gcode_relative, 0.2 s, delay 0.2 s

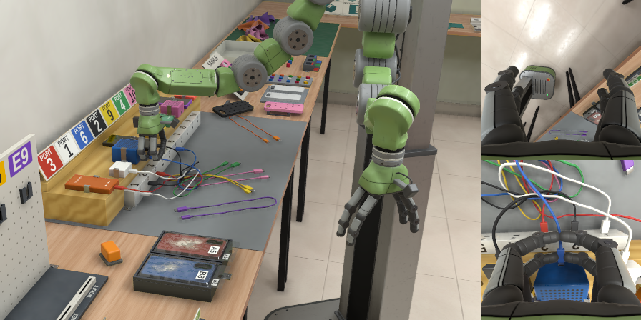R 574 -223 94, -5 3 -100, 49 87 0, 0, tips 18 -7 132, 18 5 132, -18 11 131, -18 -12 131. L 250 578 255, 0 0 -100, 100 10 0, 126, tips 18 74 147, 18 -74 147, -18 -74 147, -18 74 147. Base. Camera 847 1561 893, -27 -87 -41, -96 28 3

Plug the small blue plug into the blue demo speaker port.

T1 G91 G1 X4.6 Y-2.3 Z0.6 A0.0 B0.0 C0.0 S0.1
T2 G91 G1 X-0.3 Y0.2 Z0.0
